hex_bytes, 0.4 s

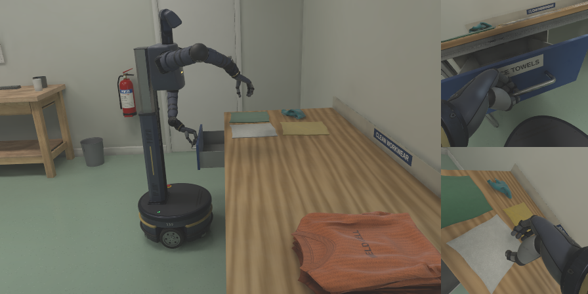R 122 458 2173, 0 100 0, 93 0 37, 38, tips 15 20 124, 21 73 125, 4 73 126, -13 74 122, -28 75 109. L -229 827 2378, 22 86 -46, -97 25 1, 0, tips 14 -41 124, 20 -58 125, 4 -49 124, -13 -50 121, -26 -53 109. Base. Camera 1490, -2 34 94, 100 4 0

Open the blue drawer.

8008008008008008009AD80080080080080080080080080080080080080080080082295A7AC73C7FC79DFF18008008008008008008008008008008008007DF7F8804800800800
